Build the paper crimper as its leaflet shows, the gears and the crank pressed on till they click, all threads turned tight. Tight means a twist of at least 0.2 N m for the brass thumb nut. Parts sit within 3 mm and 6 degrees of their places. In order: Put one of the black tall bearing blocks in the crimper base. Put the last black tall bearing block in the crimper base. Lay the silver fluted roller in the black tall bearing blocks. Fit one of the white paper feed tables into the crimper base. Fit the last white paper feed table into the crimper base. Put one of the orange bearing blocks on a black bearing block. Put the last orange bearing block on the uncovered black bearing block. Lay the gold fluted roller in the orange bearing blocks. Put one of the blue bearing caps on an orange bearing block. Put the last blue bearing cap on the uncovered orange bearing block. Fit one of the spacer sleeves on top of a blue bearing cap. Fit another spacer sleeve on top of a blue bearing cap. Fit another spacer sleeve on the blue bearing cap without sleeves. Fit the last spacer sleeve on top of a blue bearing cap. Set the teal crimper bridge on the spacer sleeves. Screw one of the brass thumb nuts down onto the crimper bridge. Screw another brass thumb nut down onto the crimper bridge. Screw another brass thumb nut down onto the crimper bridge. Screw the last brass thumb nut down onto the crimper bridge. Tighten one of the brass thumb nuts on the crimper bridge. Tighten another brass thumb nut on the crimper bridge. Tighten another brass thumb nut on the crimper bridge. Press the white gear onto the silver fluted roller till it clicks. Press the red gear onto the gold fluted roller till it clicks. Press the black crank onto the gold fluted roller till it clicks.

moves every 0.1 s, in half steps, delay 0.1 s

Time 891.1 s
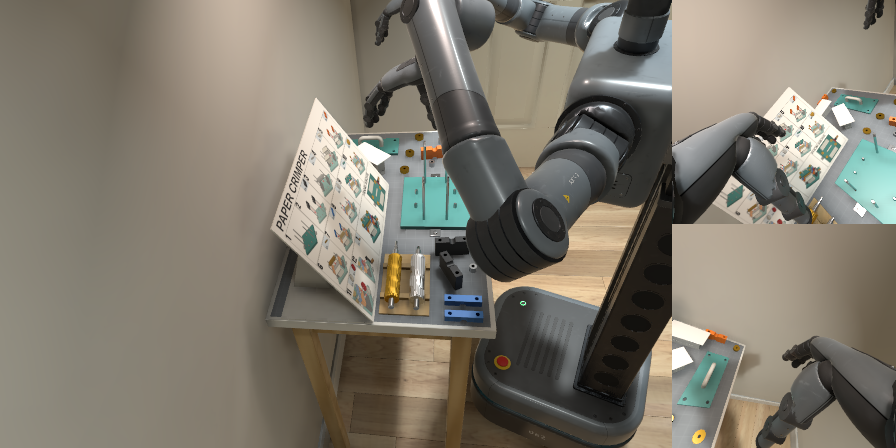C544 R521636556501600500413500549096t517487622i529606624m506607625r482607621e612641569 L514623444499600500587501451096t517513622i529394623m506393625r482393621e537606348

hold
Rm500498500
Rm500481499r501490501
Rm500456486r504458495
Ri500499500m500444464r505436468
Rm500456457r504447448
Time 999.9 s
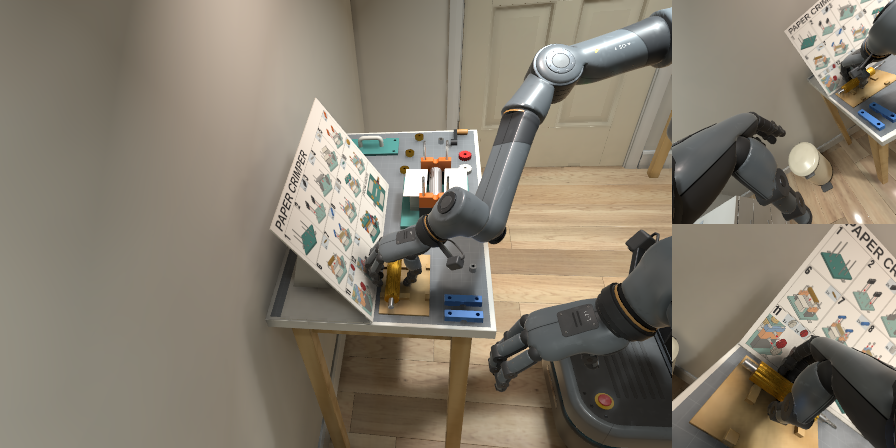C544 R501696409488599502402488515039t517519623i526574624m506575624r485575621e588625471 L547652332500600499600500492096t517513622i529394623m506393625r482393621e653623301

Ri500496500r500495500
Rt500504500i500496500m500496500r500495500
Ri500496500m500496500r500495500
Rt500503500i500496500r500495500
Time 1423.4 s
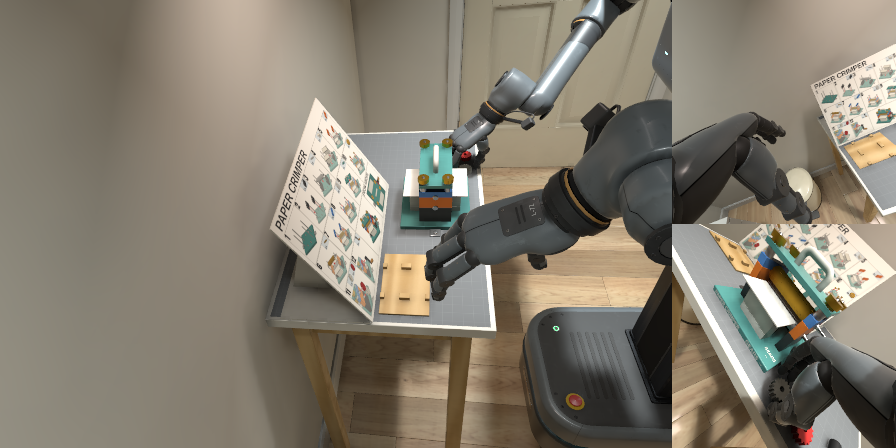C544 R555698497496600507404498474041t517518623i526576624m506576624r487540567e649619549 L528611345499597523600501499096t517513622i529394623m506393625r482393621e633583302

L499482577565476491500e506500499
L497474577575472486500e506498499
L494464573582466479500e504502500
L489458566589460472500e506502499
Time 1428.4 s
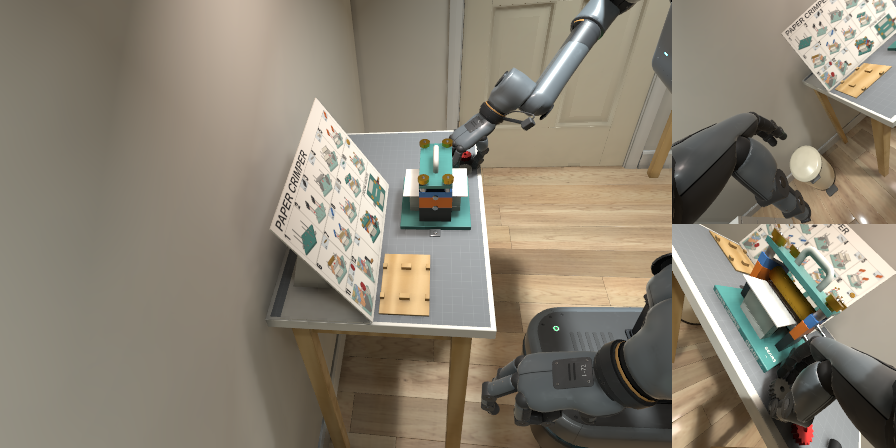C544 R555698497496600507404498474031t517522623i526571624m506570624r487540567e649620549 L541651317500600500597500474090t517508623i528402625m506400625r487460567e653608308

Rt500503500i500496500m500496500 Lt500497500i500505500m500505500
Rt500504500i500496500m500496500 Lt500497500i500505500m500505500
Rt500499500i500496500m500501500 Lt500497500i500505500m500505500
Rt500502500i500499500m500499500 Lt500497500i500505500m500505500
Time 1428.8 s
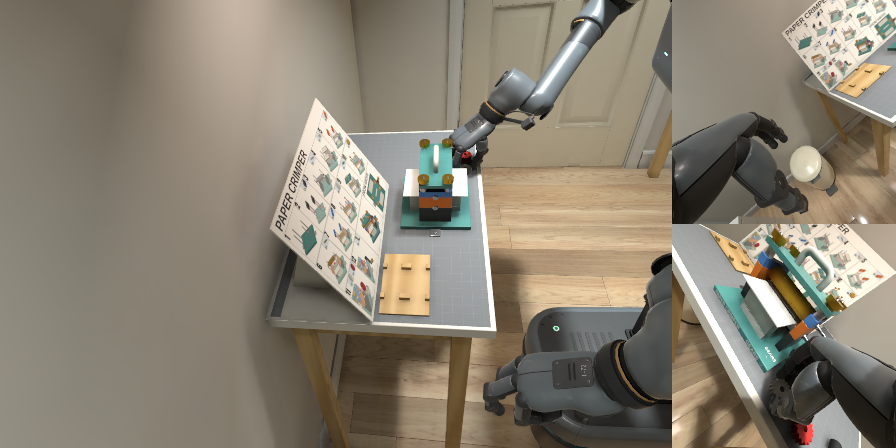C544 R555698497496600507404498474025t517525624i525566625m506566625r487540567e649620549 L541651317500600500597500474077t517501624i528408625m506406624r487460567e653608308

Rt501508498i500498499m500497499r500500499 Lt499497499i500505500m500505500
Rt501515497i500496499m500493498r500500497 Li500505500m500505500
Rt501511497m500495498 Lt500497500i500505500m500505500
Rt501511498i500494499m500494498r500500497 Lt500495500i500505500m500505500
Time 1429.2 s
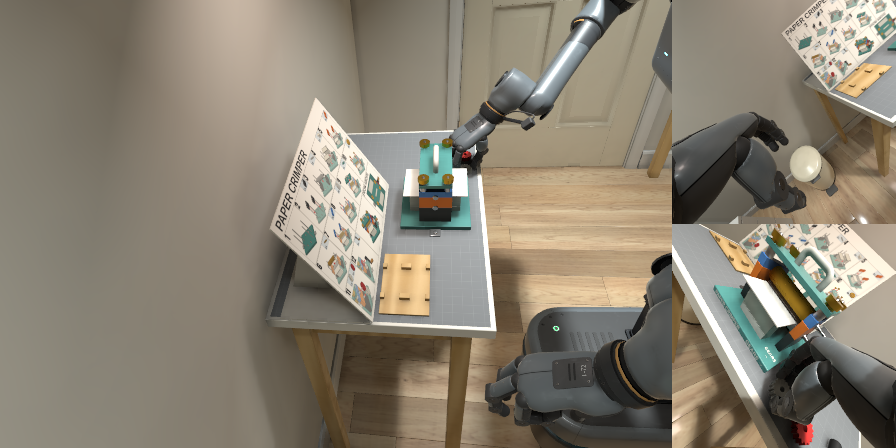C544 R555698497496600507404498474023t517527623i525566625m506566625r487540565e649620549 L541651317500600500597500474066t517496623i527414625m506413625r487460567e653608308

Rr500500497 Lt500494500i500505500m500505500
Rr500500497 Li500505500m500505500
Rt501511497m500494498r500500497 Lt500495500i500505500m500505500
Rt501512497r500500497 Lt500495500i500505500m500505500
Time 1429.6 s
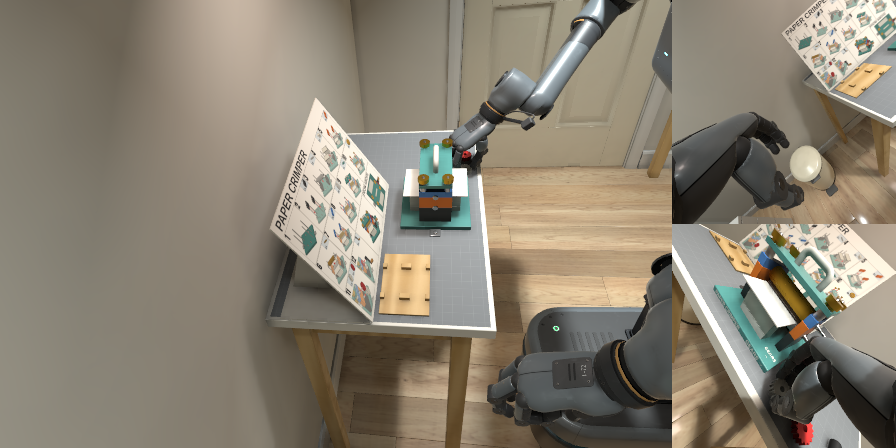C544 R555698497496600507404498474022t517527624i525566625m506566624r487540561e649620549 L541651317500600500597500474055t517491623i527420625m506418625r487460567e653608308

Ri500494498 Lt500495500i500505500m500505500
Rm500493498r500501498 Lt500495500i500505500m500505500
Rt501513497r500501498 Lt500496500i500505500m500505500
Lt500496500i500505500m500505500
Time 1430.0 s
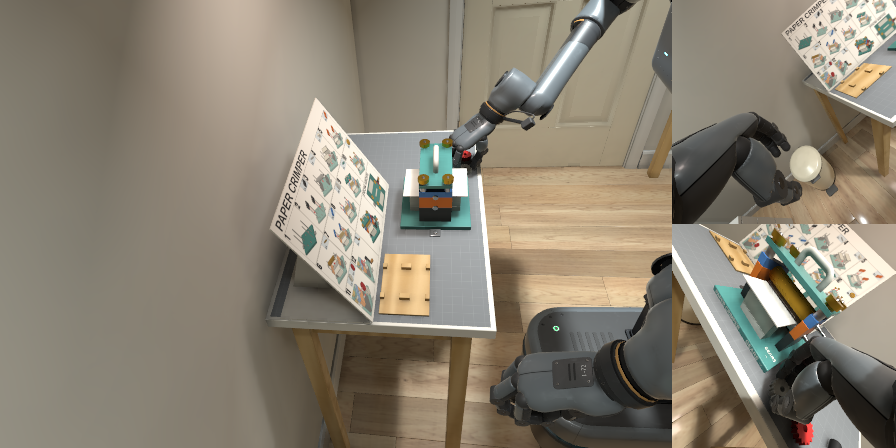C544 R555698497496600507404498474022t517527623i525565624m506566625r487541558e649620549 L541651317500600500597500474043t517485623i526426625m506425625r487460567e653608308

Ri499493498r500501499 Lt500496500i500505500m500505500
Lt500496500i500505500m500505500
Rt501514496m500493497r500501499 Lt500496500i500505500m500505500
Rr500501499 Lt500496500i500505500m500505500
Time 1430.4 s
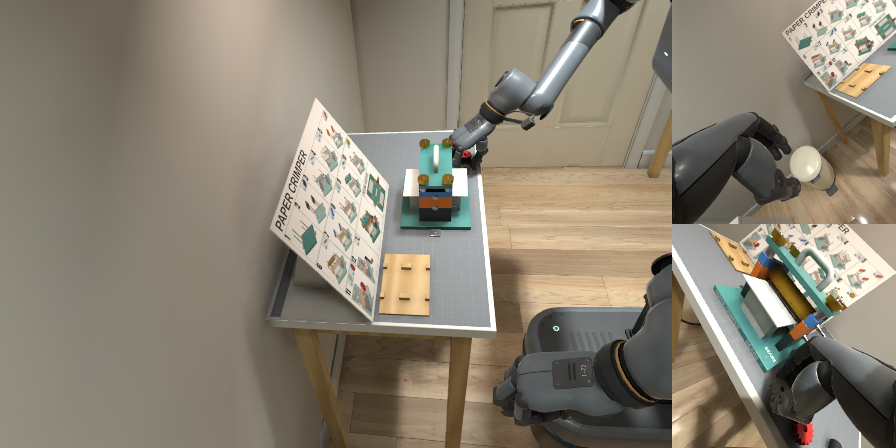C544 R555698497496600507404498474022t517527623i525565624m506566625r487542557e649620549 L541651317500600500597500474034t517481623i525432625m506430625r487460567e653608308

Rt501515496 Lt500496500i500505500m500505500
Lt500495500i500505500m500505500
Lt500495500i500505500m500505500
Lt500495500i500505500m500505500
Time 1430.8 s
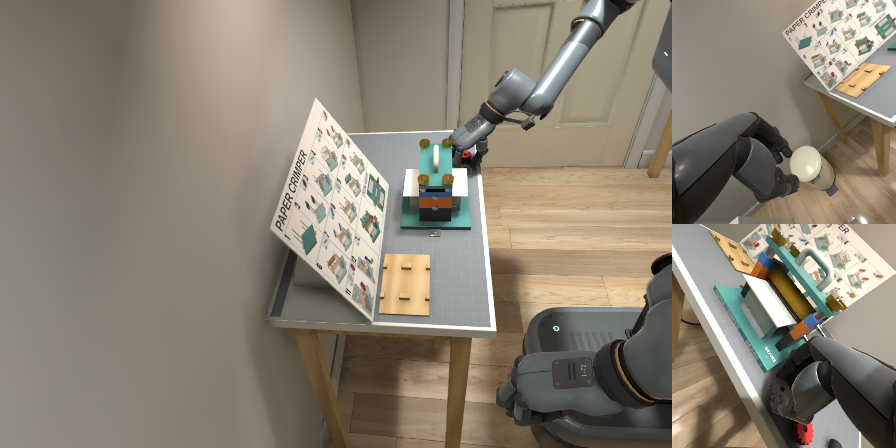C544 R555698497496600507404498474022t517527623i525565624m506566624r486543556e649620549 L541651317500600500597500474024t517477623i525437625m506436625r487460567e653608308

Lt500495500i499505500m500505500
Lt500495500i499506500m500505500
Lt500495500i499506500m500505500
Lt500495500i500505500m500505500
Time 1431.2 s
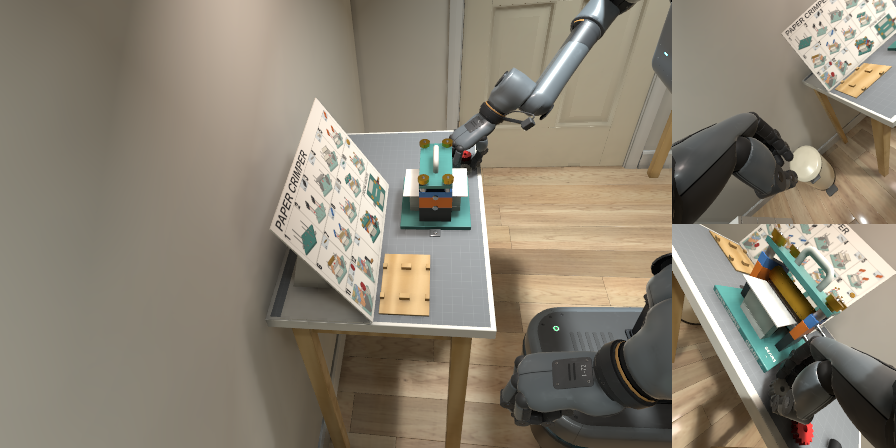C544 R555698497496600507404498474022t517527623i525565624m506566624r486543556e649620549 L541651317500600500597500474010t517470624i524444625m506443625r487460567e653608308

Lt500495500m500505500
Lt500495500m500504500
Lt500495500
R500498500 L500500502t500495500
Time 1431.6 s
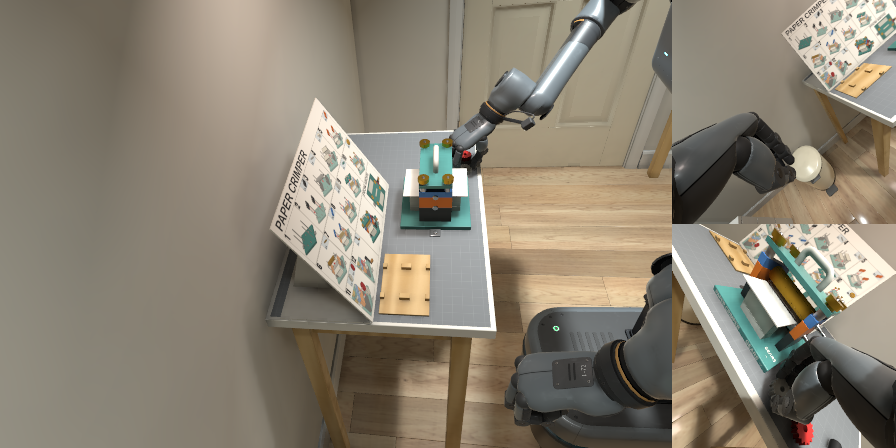C544 R555698497496600507404498474022t517527623i525565624m506566624r486543556e649620549 L541651317500600500597500474000t517464624i524448625m506448625r487460567e653608308

R500484500498500498500 L497508525506500499500t500495500
R498464502494502497500 L490518555512500497500i500501500
R495462509481510490500 L487526580521498494500t500496499i500503499m500502499r500500499
R489470513466516482500 L484532590529498493500t501491497i500506498m500505498r500500497
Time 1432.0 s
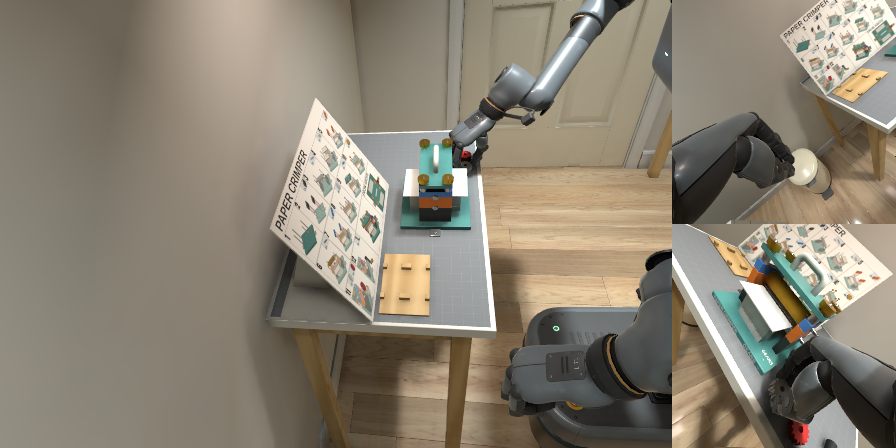C544 R555693497498600503403499475022t517527623i525565624m506566624r486543556e648614552 L540654325502600506597500474000t517460624i524447625m506449625r487460567e651611308

R486478516457520479500 L484532594533498492500t501490496i500506497m500505497
R482482518453520479500 L484532594533498492500t500497499i500502499m500501500r500500497
R480488520454522481500 L484534594533498492500r500500497e471532511
R478492523452522483500 L484534594533496492500r500500497
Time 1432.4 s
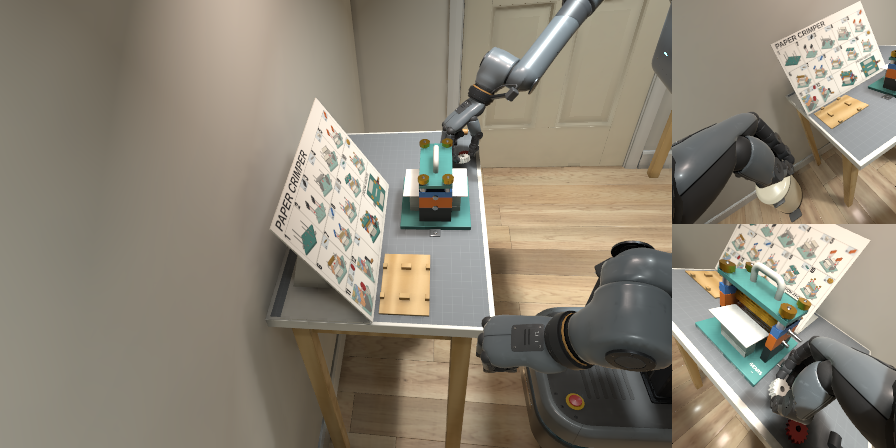C544 R552689499510596475401507487022t517527623i525565624m506566624r486543556e645607555 L537660344507596527597500476000t517459623i524448625m506451624r487460564e646616310

R476496523452522485500 L486532594533496492500m500501499r500499498
R476498523454522489500e484496500 L486532592534498494500
R478500519453522489500e497528492 L486532592534498494500
R479504514451522491500 L488532594533498492500
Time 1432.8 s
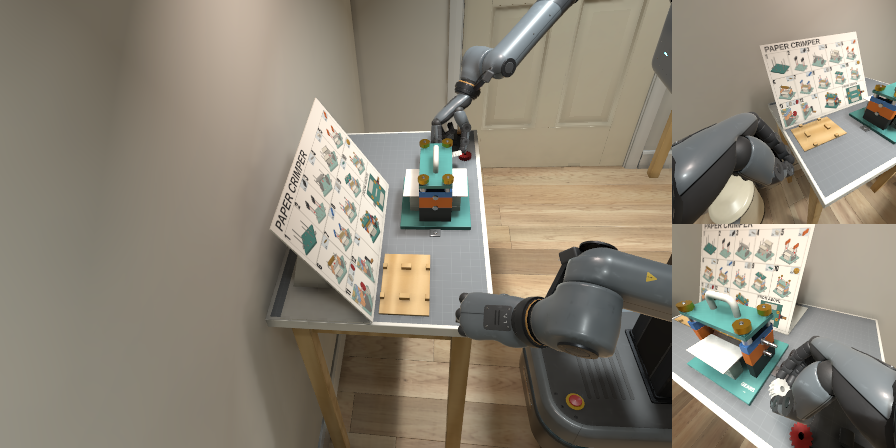C544 R547687503512581442401514499022t517527623i525565624m506566624r486543556e640601556 L534667365511586550597500478000t517460623i524448625m506450624r487459561e640624314

R477504511449520494500 L489532596533496492500
R477506509449520496500 L487534596534496494500
R476508505449522498500 L487534596534496494500
R478510498450522500500 L489534596534498494500
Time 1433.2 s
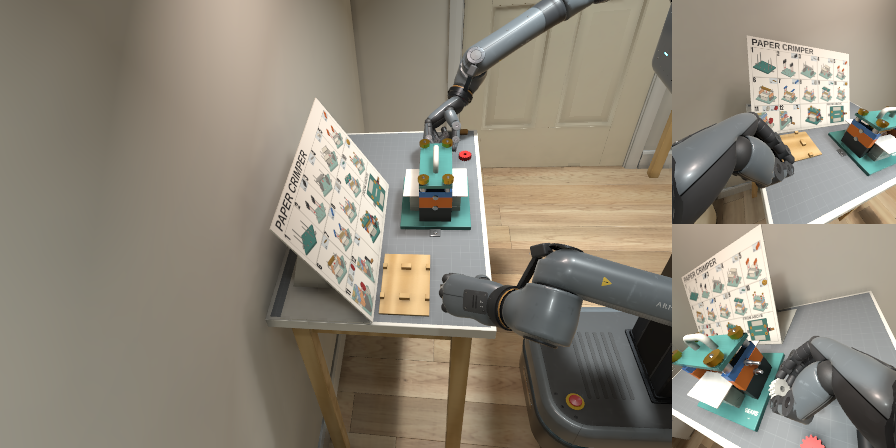C544 R542687505504553415403521508022t517527623i525565624m506566624r486543556e642615551 L531674386514570570598500480000t517460623i524448625m506450624r487459561e634635323

R481510490450522502500 L489532598534498494500
R486510483450520504500 L489532598534496494500
R489508475462516504500 L491532598534496494500
R492504469478510502500 L493532597534498494500
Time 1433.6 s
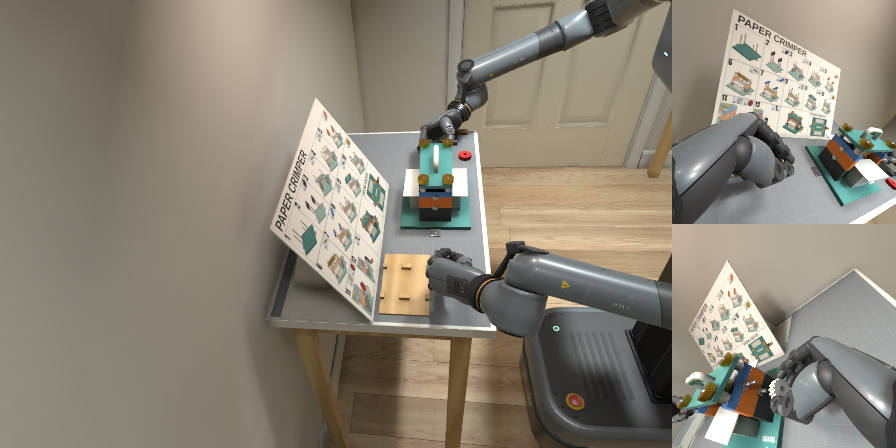C544 R537688502487514402404524516022t517527623i525565624m506566624r486543556e644634538 L528682411516546587598500482000t517460623i524448625m506450624r487459561e629648340

R495500476 L493530597534498494500
R499500488498502500500 L495528599532496494500
L498520587528496495500
L501512566520498496500
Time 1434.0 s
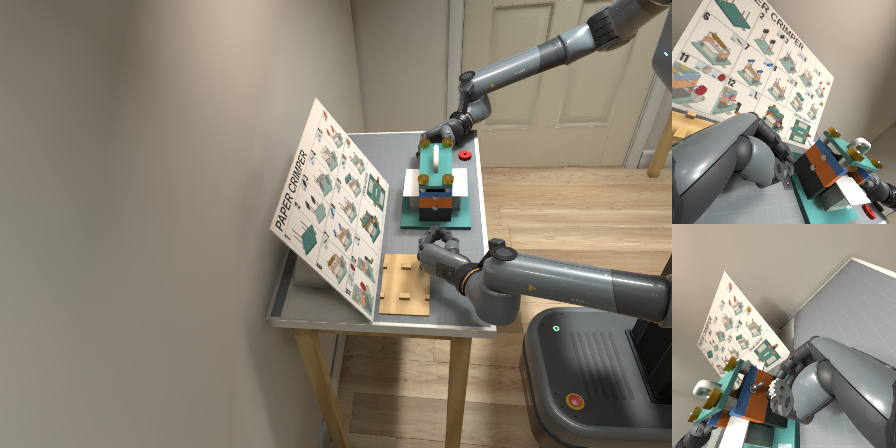C544 R536688498484508402405525518022t517527623i525565624m506566624r486543556e644636536 L527687430516525596599500484000t517460623i524448625m506450624r487459561e625653353

L503506546510500499500
L506502532504500500500
L505500524
R500500500 L504500522
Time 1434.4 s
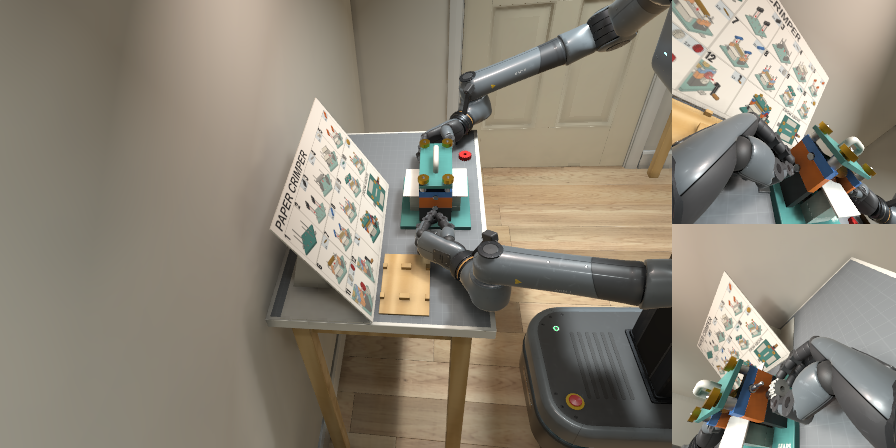C544 R536688498484508402405525518022t517527623i525565624m506566624r486543556e645636536 L527688441516515598599500484000t517460623i524448625m506450624r487459561e623655362

L502500516
hold
hold
L502500500
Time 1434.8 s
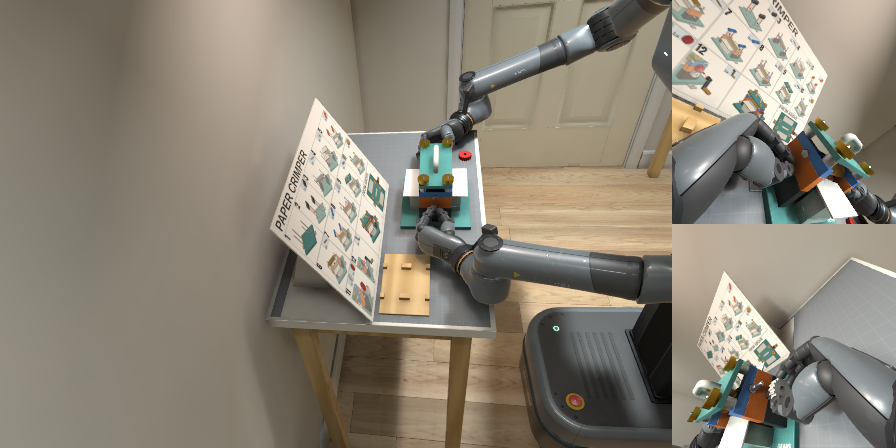C544 R536688498484508402405525518022t517527623i525565624m506566624r486543556e644636536 L528688445515515598599500484000t517460623i524448625m506450624r487459561e623655363

hold
R500500496498500500500
R497500490498498500500e492498503
R496500486e492496503 Li500505499m500502500
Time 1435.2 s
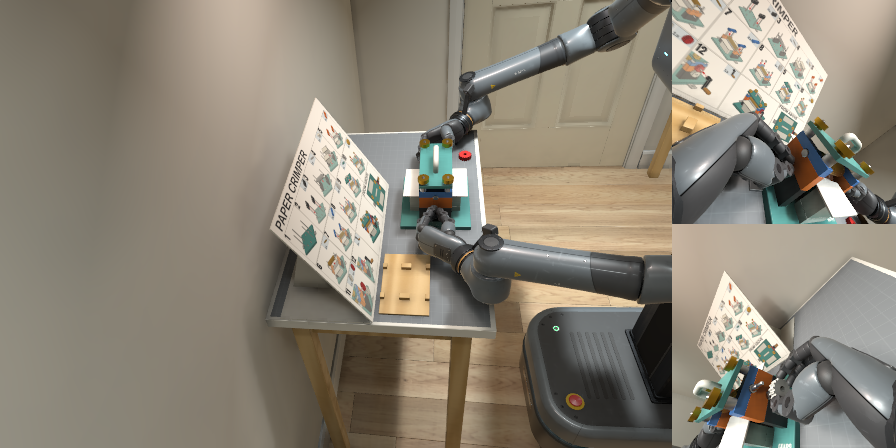C544 R536688497484507402405525517022t517527623i525565624m506566624r486543556e644636536 L528688445515515598599500484000t517460623i524448625m506450624r487459561e624655363

R499500488 Li500503499m500501500
R500500486
R499500488 Lt501498499i500502499m500500499r500500501
R499500492 Li500499500m500499500r500501502
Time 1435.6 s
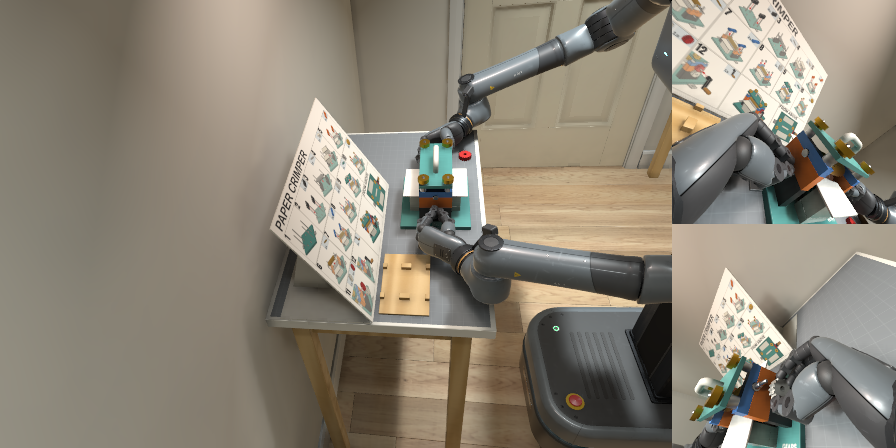C544 R536688494485507401405525517022t517527623i525565624m506566624r486543556e643636536 L528688445515515598599500484000t516461624i524451624m506451624r487459561e623655363

Li500499500r500501503
R500500498 Lt501495499m500499500
Li500500499m500501500r500500501
Li500499500r500500499
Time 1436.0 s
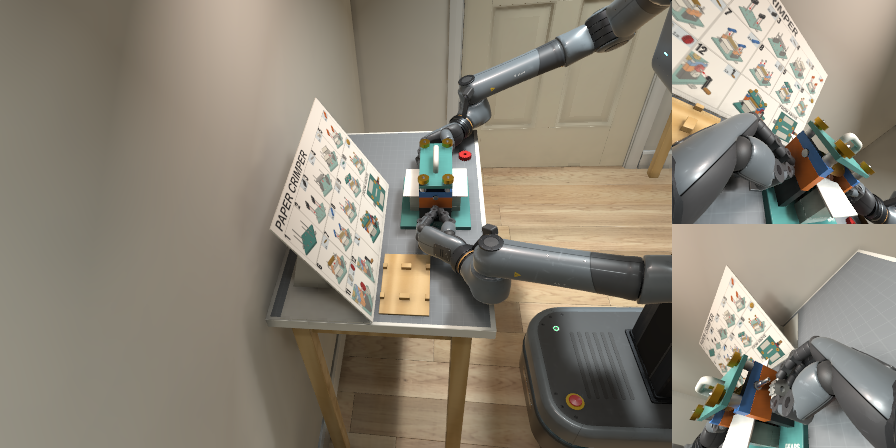C544 R535688493485508401405525517022t517527623i525565624m506566624r486543556e643636536 L528688445515515598599500484000t516461624i524451624m506450624r487459564e623655363

Lt501496499m500501500
Lt500497499i500498500m500499500
Li500498500m500499500r500500501
Li500498500
Li500498500m500501500
Li500498500
Li500498500
Li500498500
R500500496 Li500498500
R499500492498500500500 Li500498500
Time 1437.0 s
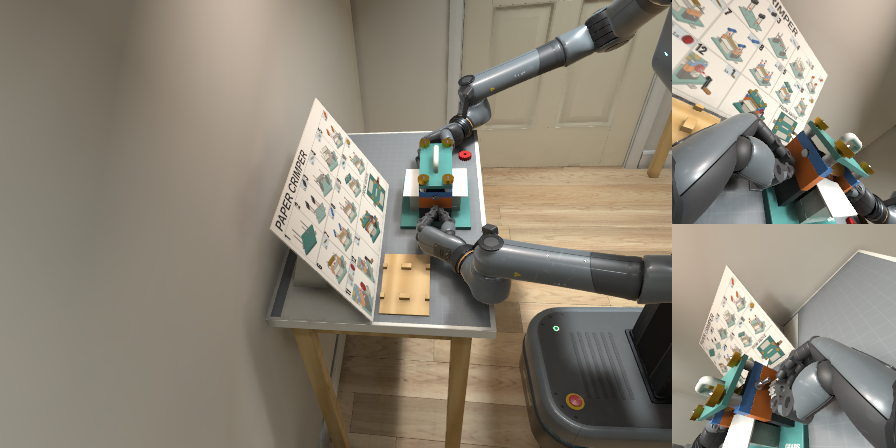C544 R535688493485508401405525517022t517527623i525565624m506566624r486543556e643636536 L528688445515515598599500484000t516462624i524451624m506450624r487459564e623655363

R497500492 Li500498500
hold
L500500500
hold
Lt501497499
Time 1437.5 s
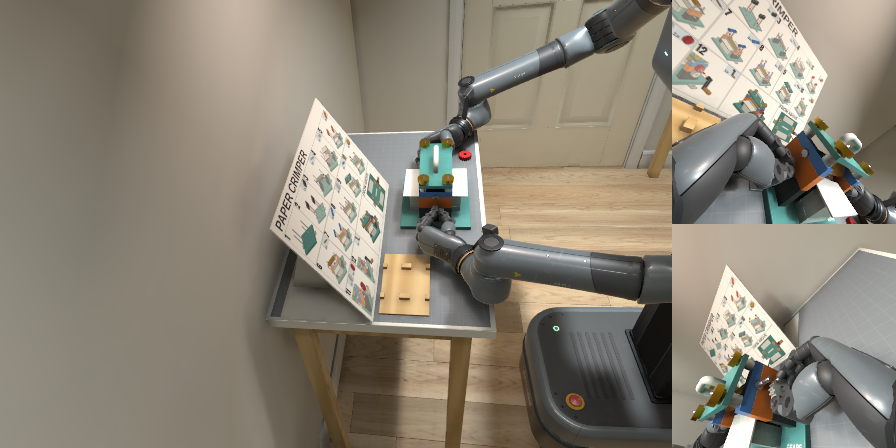C544 R535688493485507401405525516022t517527623i525565624m506565624r486543556e643637535 L528688445515515598599500484000t516462624i524451624m506450624r487459563e623655363

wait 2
Li500498500
Li500498500
Li500498500
Li500498500
Li500498500r500500499
hold
R500498496502498500500
R499498494504498500500
R497498494504500500500
Li500497500
Li500497500
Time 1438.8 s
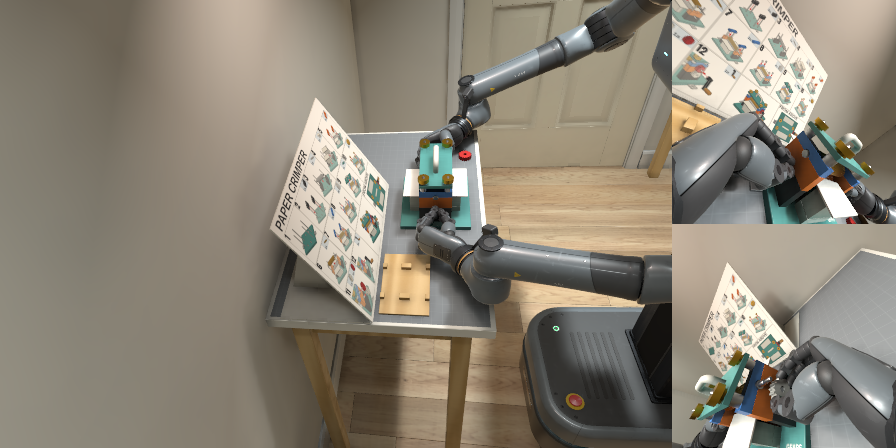C544 R535688492485509402405525517022t516527623i525565624m506565624r486543556e643636536 L528688445515515598599500484000t516462624i524451624m506450624r487460563e623655363

Li500497500
R500500496 Li500497500
Li500497500
Li500497500
Li500497500
Li500497500
Li500497500
Li500497500
Li500497500
Li500497500
Li500497500
Li500497500
Lt500497499i500497500
Li500497500
Li500497500
Rt502512497i500494499m500495499 Li500497500
Rt501505499i500498499m500498499 Li500497500
Rt500499500i500501500m500501500 Li500497500
Rt500499500i500501500m500501500 Li500497500
Rt500498500i500502500m500502500 Li500497500
Rt500498500i500503500m500502500 Li500497500
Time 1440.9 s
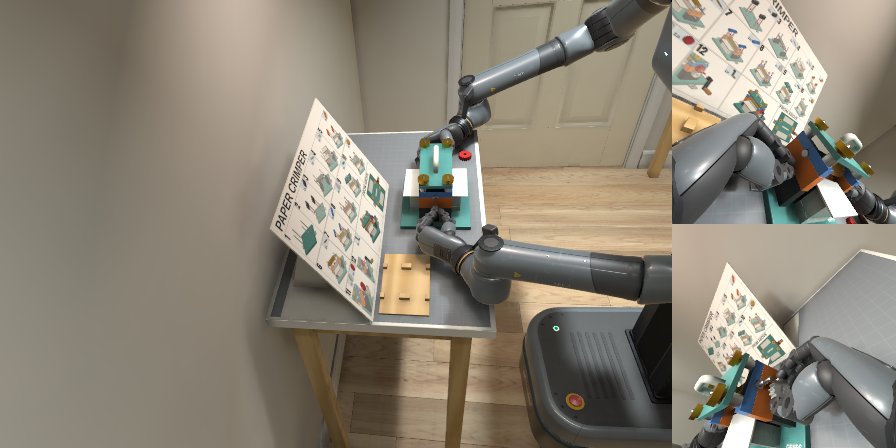C544 R535688492485509402405525517025t517525623i525566624m506567624r486543556e643636536 L528688445515515598599500484000t515462624i524451624m506450624r487460563e624655363

Rt500496500i500505500m500506500r500500501 Li500497500
Rt500496500i500505500r500499505 Li500497500
Rt500497500 Li500497500
Rt500499500r500499505 Li500497500
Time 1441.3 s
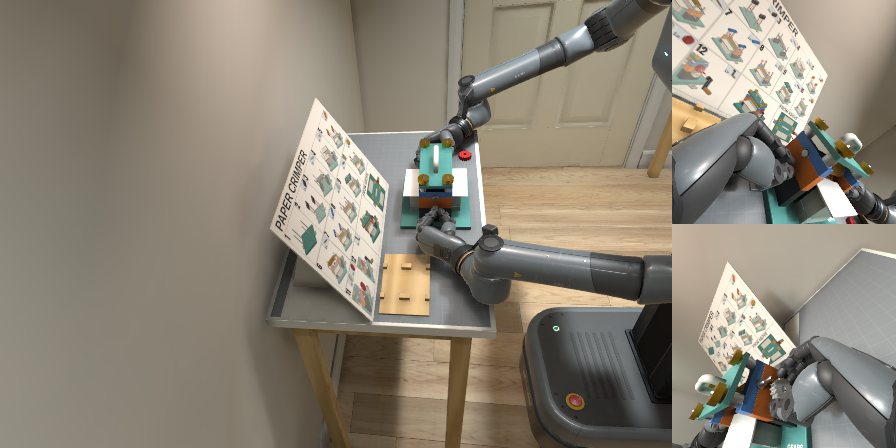C544 R535688492485509402405525517033t517522623i526571624m506571624r486542557e643636536 L528688445515515598599500484000t516462624i524451624m506450624r487460563e623655363

Rr500499505 Li500497500
R501500508r500499505 Li500498500
R502500516498500500500r500499504
R504500520
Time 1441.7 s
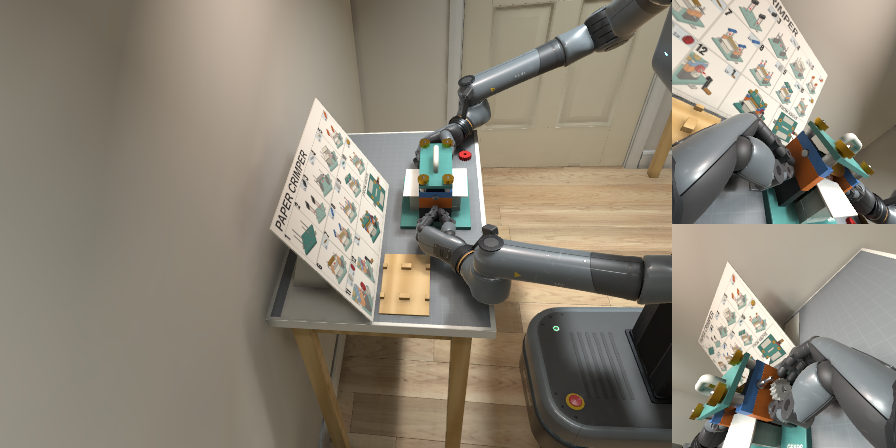C544 R535688492485509402404525517035t517521623i526572624m506573624r487541564e643636536 L528688445515515598599500484000t516462624i524451624m506450624r487460563e623655363

R504500518498502500500
R501500512
Li500497500
R500500500 Li500497500
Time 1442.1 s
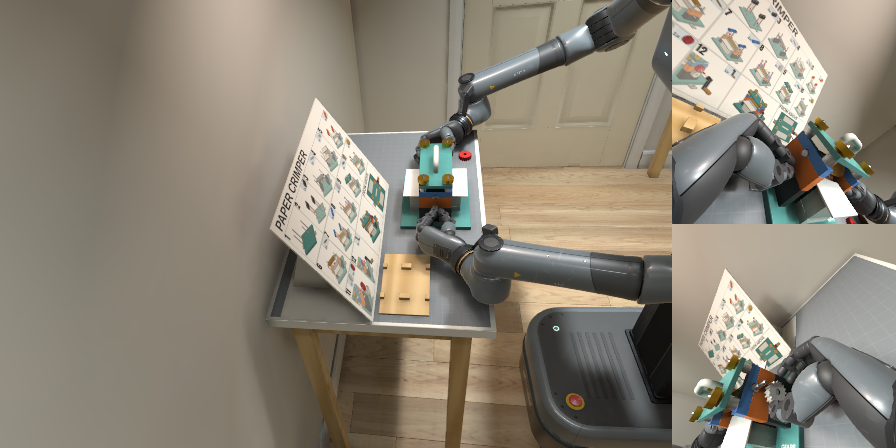C544 R536688496484508402405525517035t517521623i526572624m506573624r487540566e644636536 L528688445515515598599500484000t515462624i524451624m506450624r487460563e623655363

Li500497500
Lt501496499i500498500
Li500498500
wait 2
Li500497500
Lt501497499i500497500
Li500497500
Li500498500
Li500498500
Rt500503500i500499500m500498500 Lt500496499i500498500r500500499
Rt500508500i499493500m500492500 Li500498500
Rt500512500i499490500m500489500 Li500498500
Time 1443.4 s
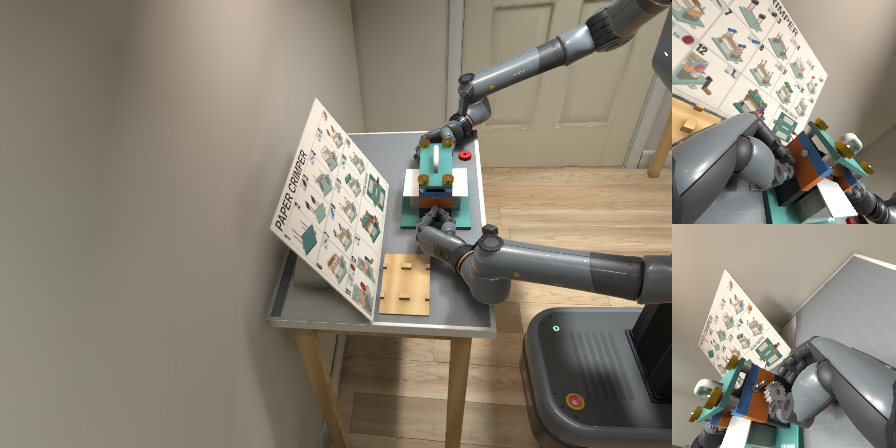C544 R536688496484508402405525517035t517521623i526572624m506573624r487540566e644636536 L528688445515515598599500484000t516462623i524451624m506450624r487459563e623655363

Rt500511500i499489500m500489500
Rt501503500i500499500m500499500 Lt501497499
Rt502514496i500494498m500494497r500500498 Li500497500
Rt500502500i500498500m500498500r500500501 Li500497500
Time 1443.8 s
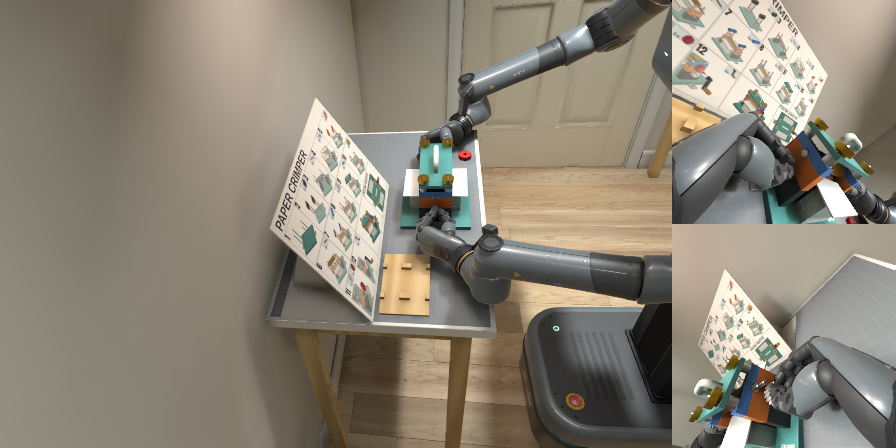C544 R536688496484508402405525517014t517532623i525563624m506563624r487540566e644636536 L528688445515515598599500484000t515462623i524451624m506450624r487460562e623655363

Rt501510497i499494499m500493498r500500499 Lt501496499i500498500
Rt502517493i499490497m500490497r500500498 Li500498500
Rt499496501i500502501m500502501r500500501 Li500498500m500500499r500499499
Rt500504499i500498500m500499500r500500499 L500500502i500498500
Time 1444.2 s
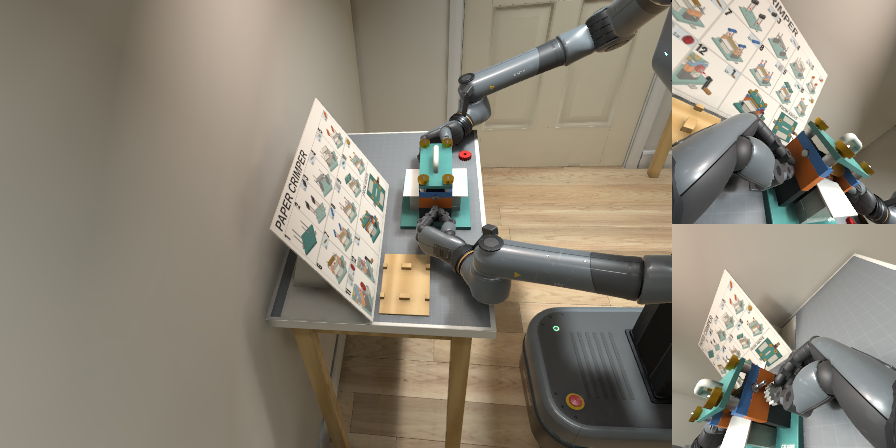C544 R536688496484508402405525517000t518543620i524557623m506556622r487540565e644636536 L528688445515515598599500484000t516462623i524451624m506450624r487460562e623655363

R499500494t499489504i500503502m500506503r500500502 L501500508i500498500e496500496
R499500488 L502500514e493498495
R498500486 L502500518i500497500e491498495
R498500480498498500500t499493502i500504501 L503502524500500500500t502484494i500503498m500506497e492498499
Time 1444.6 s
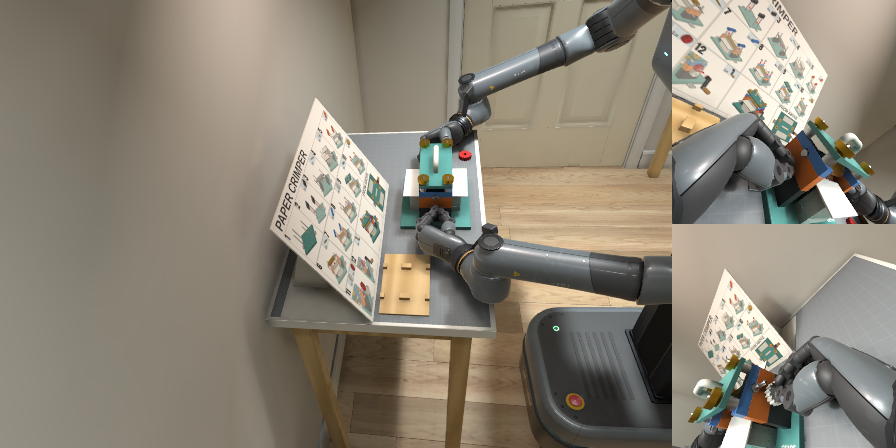C544 R535688496484508402405525518001t517540622i524556624m506559624r487540566e644636536 L528688445515515598599500485000t516462624i524452624m506450624r487459561e622655362

R497500474t499492502i500505501 L506502532t504472486i499509494m500512493r500500499e492500505
R497500470t499491502i500506501 L506502538t505466481i499511492m500514491r500500498e495500513
R499500470t499490502 L509502543t506468483i499515492m500515492r500500497e496502517
R498500464t499490503 L514504549t506468483e498502518
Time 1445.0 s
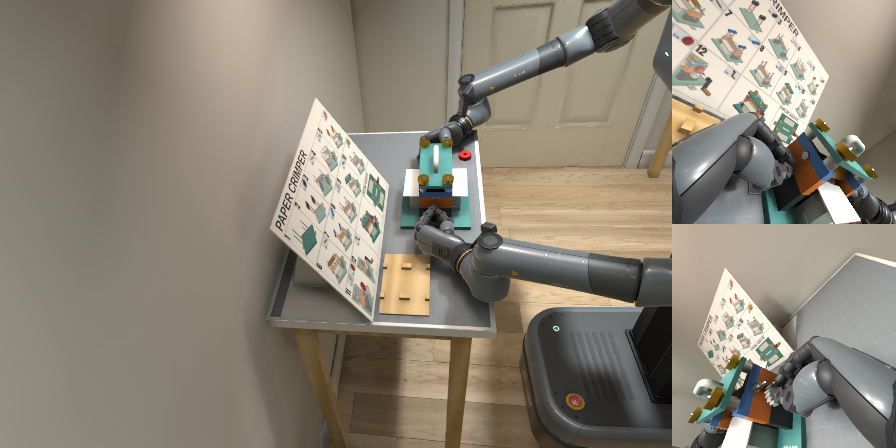C544 R535688495484508402405525518005t517539622i525560625m506559624r487540567e643637536 L527688446514515598599500486000t515459622i524452623m506453622r487459560e621654361

Rt499489503i500499500 L514504549i499516493r500499498e498502518
R498500464498498500500t500497501i500497499m500498499 Li499515493e498502516
R498502502500500500500t501506499i499493498m500494498r500500497 L498502502500500500500t507467483r500499499 B500500500
Rt502513496i499491497m500491497 Li499515492r500499499
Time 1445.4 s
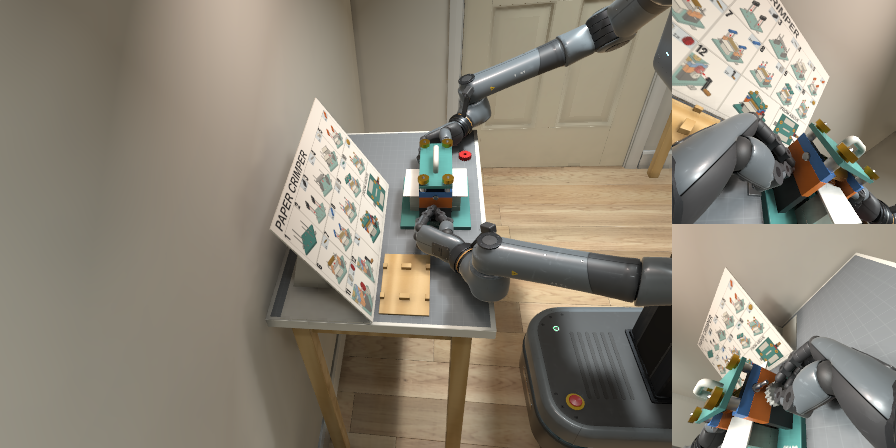C544 R535688495484508402405525518005t517539622i525561625m506559624r487540567e643636536 L527688446513515598599500487000t515460622i523454623m506454623r487458558e621654362

Rm500493497r500500497
Rt501510496i500494498r500500497 Lt506469484i499514492m500511492
Rr500500497 Lt507468484
Rt499489503i500504502m500507503r500500504 Lt507469483
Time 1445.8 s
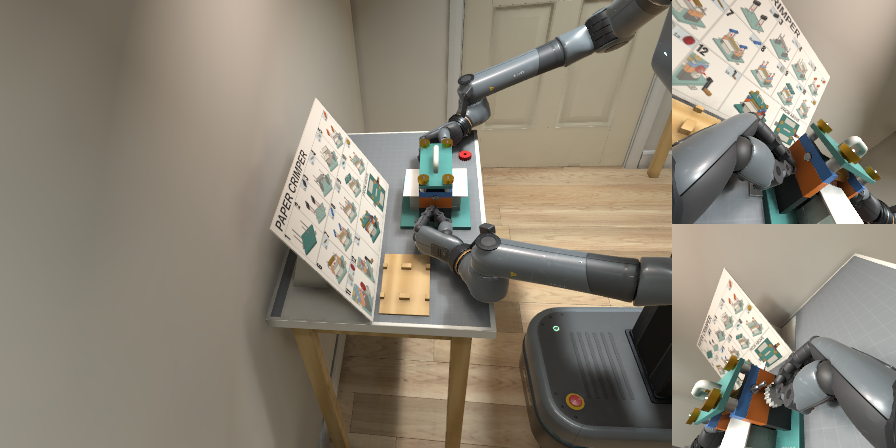C544 R535689495484508402405525518000t518545620i524556623m506552622r487540563e643637536 L526689445513515598599500487000t515458622i524452624m506454623r486457557e621654362

R502500500t499485503i501508501m500511503 L502498504t505476488i499510495m500508494r500499498
R504498502498498500500t499480503i501514502m500516503 L506498499500502500500t504484492i500506497m500505497
R506498503t499479502i502517501m500516501 L508496495t502492496i500502499m500501499r500499498
R504498504t500481500i501511500m500511500 L506498495500502498500t501501499i500499500m500498501r500499498
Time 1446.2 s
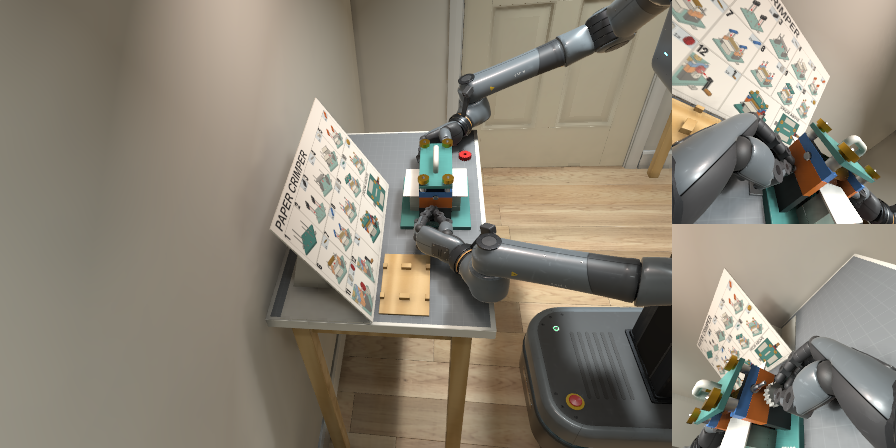C544 R535689496484508402405525517012t517534623i525563624m506562624r487540567e643637536 L527689445514515598599500486000t515457622i524450624m506451623r486456555e622654361

Rt500492500 L502500498t501502500i500498501m500497502r500500501
Rt500499500i500501500 Lr500501503
Lr500502504
Lt500497499i500502499m500501499r500502504
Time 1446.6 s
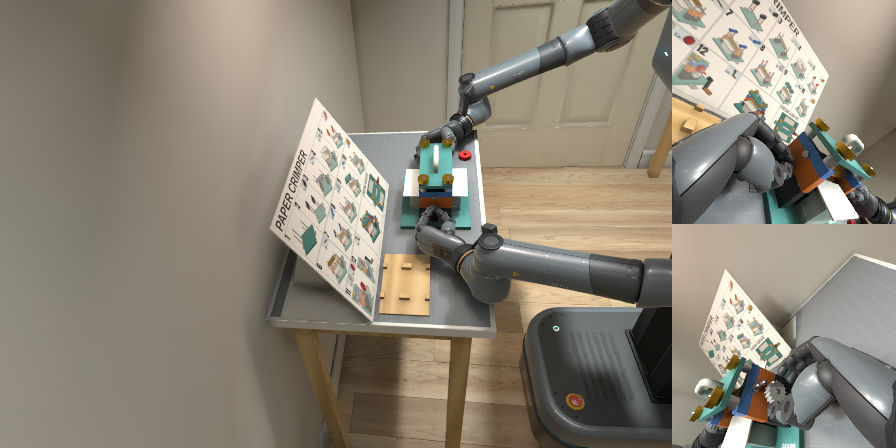C544 R536688496484507402405525517038t517519623i526574625m506573624r487540567e644636536 L527688445515515598599500485000t516460622i524447625m506448625r486457557e622654360

Lt502484493i499509496m500508495r500501503
R500500498 Lt504472486i499515493m500514492r500500501
R499500492 Lt504475488i499513494m500512493r500499497
R496500486 Lt503484493i499509496m500507496r500499497
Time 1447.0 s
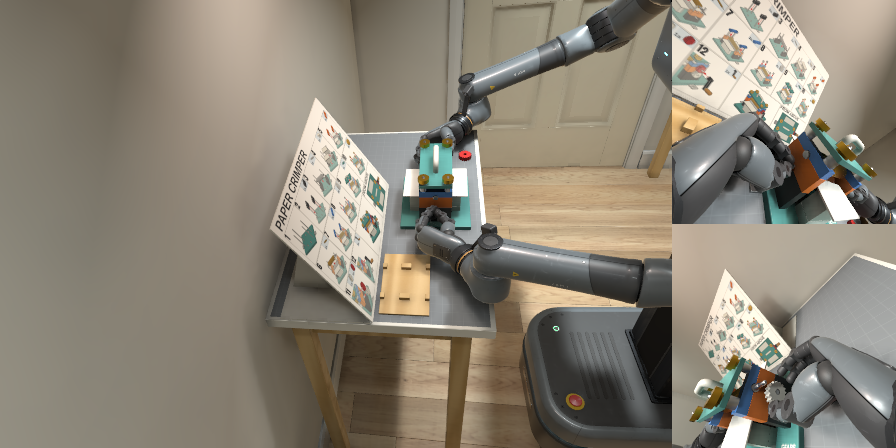C544 R536688496484508402405525517036t517520624i526573625m506573624r487540567e644637536 L527688445514515598599500485000t516455620i524449624m506451623r487458560e622654360

R496500486 Lt501493496i500504498m500503498
R497500488498500500500 Lt500501499i500501500m500499500r500499498
R499500492 Lt500505501i500499501m500498502
Lt500504501i500499501m500498501r500500501
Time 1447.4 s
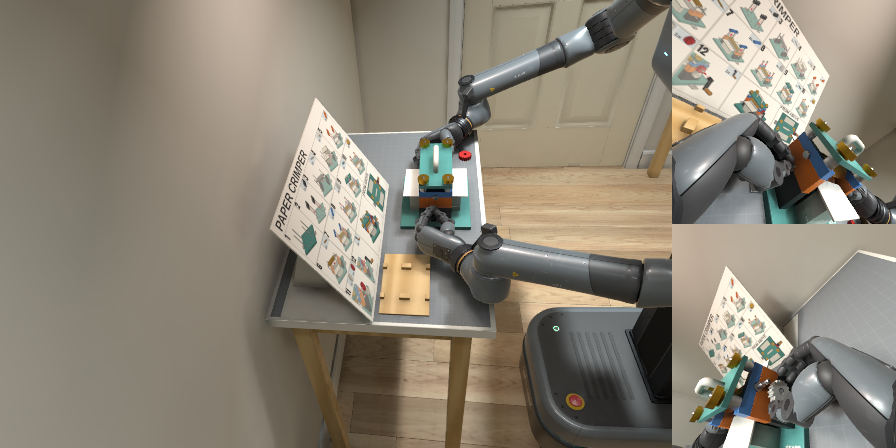C544 R535688493484507401405525517036t517520624i526573625m506573624r487540567e643637535 L527688445514515598599500485000t516456620i524448624m506450624r486457557e622654360

Lm500499501r500501503
Lt500498499i500502499m500501499r500502504
Rt500505500i500495500m500496500 Lt502484494i499510496m500508496r500501503
Ri499494500m500495500 Lt504472486i499516492m500514491r500500501
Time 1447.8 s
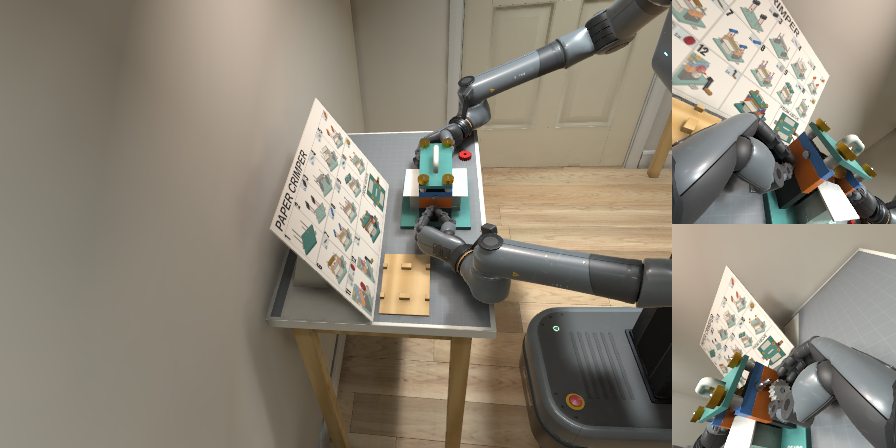C544 R535688493484507401405525517036t517520624i526573625m506573624r487540567e643637535 L527688445514515598599500485000t516460621i524447625m506448625r487458559e622654360

Rt500505500 Lt505472486i499516492m500514491r500499498
Rt500499500i499494500m500495500 Lt503482491i499511495m500510494
Rt500499500i499494500m500495500 Lt502490495i499506497m500506497r500499498
Ri499494500m500495500 Lt501498499i500502500m500502500r500499498
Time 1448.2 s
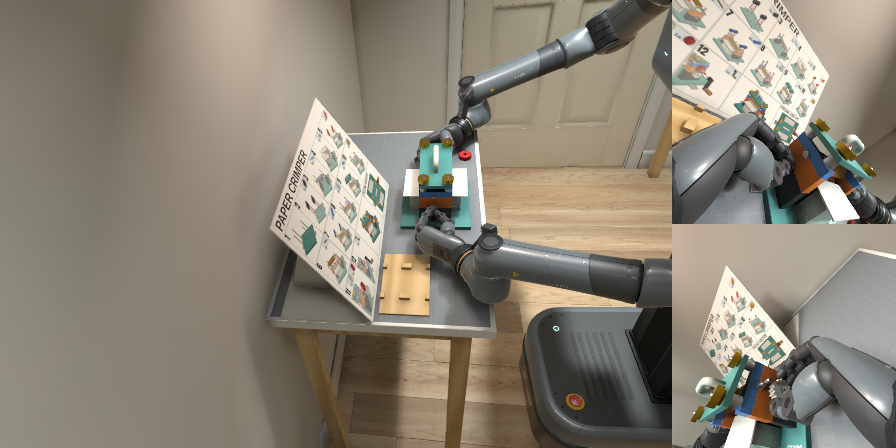C544 R535688493484507401405525517027t517524624i525567625m506568624r487540567e643637535 L527688445514515598599500485000t515454620i524449624m506450623r487458558e622654360

Rm500495500 Lt500506502i500499501m500498502r500499498
Rt500505499i500498499m500499499r500500499 Lt500505501i500499501m500498501r500500499
R502500500t501509498i500497498m500498498r500500497 Lr500501502
Rt501513497i500495498m500497498 Lr500502503
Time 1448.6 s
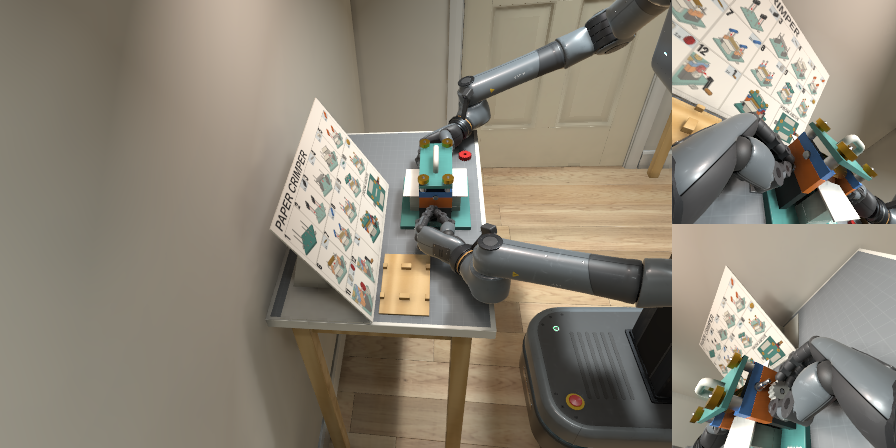C544 R535688493484507401405525517024t517523624i525563625m506565625r487540566e643637535 L527689445514515598599500485000t516459621i524447626m506448625r486457556e622654360

Rt501511498r500500497 Lt501491497i500506497m500505497r500502504
R500500504i499494498r500500497 Lt504478491i499513494m500512493r500501502
R503500506m500495498r500500497 Lt505470485i499517491m500516490r500499500
R503502506r500500497 Lt504477489i499513494m500512493r500499497
